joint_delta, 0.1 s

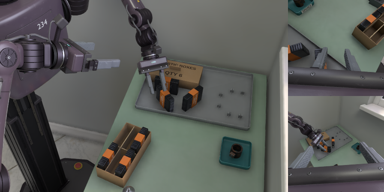R joints 61 26 -26 144 -84 -11 -72, 327 65 478, 29 86 -42, 96 -25 13, 110. L joints 73 115 -119 127 -12 8 -127, 337 340 129, 57 -42 -71, -60 -80 0, 40. Torso joints 848. Base. Camera 832 -454 1052, -40 57 -72, 82 58 0

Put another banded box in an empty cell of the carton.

R503499500499499501502500 L495544482490535498523500 T499 B500500500
